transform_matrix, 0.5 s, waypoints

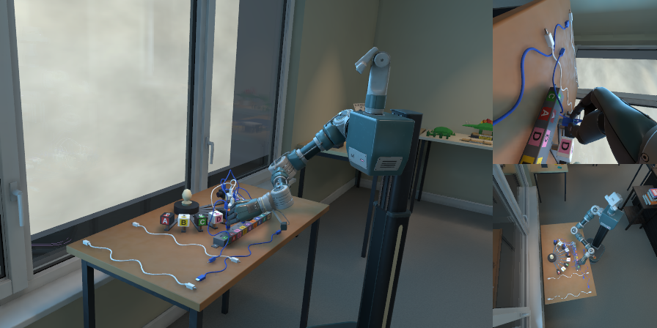R 583 -22 71, 46 -63 -62, 86 51 12, 1, tips 13 34 123, 17 55 124, 7 45 63, -10 43 56, -22 42 51. Base. Camera 959 1428 714, -27 -93 -26, -96 26 7
matrix: -0.240 0.855 0.460 0.583 0.586 0.505 -0.634 -0.022 -0.774 0.117 -0.622 0.071; gripper: 0.001; thumb: 0.013 0.034 0.123; index: 0.017 0.055 0.124; middle: 0.007 0.045 0.063; ring: -0.010 0.043 0.056; little: -0.022 0.042 0.051
base: 0.000 0.000 0.000

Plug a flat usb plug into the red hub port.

matrix: -0.028 0.940 0.341 0.585 0.662 0.273 -0.698 -0.019 -0.749 0.206 -0.630 0.067; gripper: 0.000; thumb: 0.013 0.041 0.121; index: 0.018 0.046 0.121; ring: -0.011 0.043 0.055; little: -0.021 0.041 0.051
